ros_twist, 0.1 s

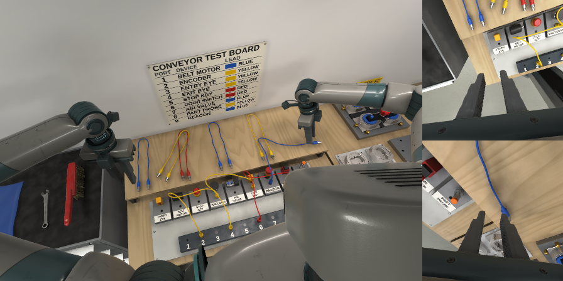R 527 -378 1008, -24 -25 -94, 74 -68 -1, 30. L 428 360 1209, -16 3 -99, -17 -99 0, 30. Base. Camera 78 122 1861, 54 -7 -84, -23 -97 -6

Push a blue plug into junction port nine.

right_twist: {linear: {x: 0.043, y: -0.077, z: -0.034}, angular: {x: -0.05, y: 0.07, z: 0.15}}
right_gripper: {position: 0.030}
left_twist: {linear: {x: 0.001, y: -0.003, z: 0.001}, angular: {x: 0.00, y: 0.00, z: 0.00}}
left_gripper: {position: 0.030}
cmd_vel: {linear: {x: 0.000, y: 0.000}, angular: {z: 0.00}}
